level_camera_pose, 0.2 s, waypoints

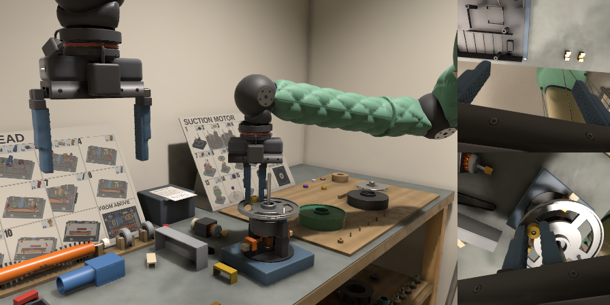R 57 243 810, 1 100 0, 100 -1 -5, 17. L -164 98 488, 0 100 0, 79 0 62, 110. Base. Camera 1204, 0 18 98, 100 -1 0
R514561453501600500600499495017 L459524372500600500579500562110 B500500500

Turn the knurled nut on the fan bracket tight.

R514561452501600500587499451000
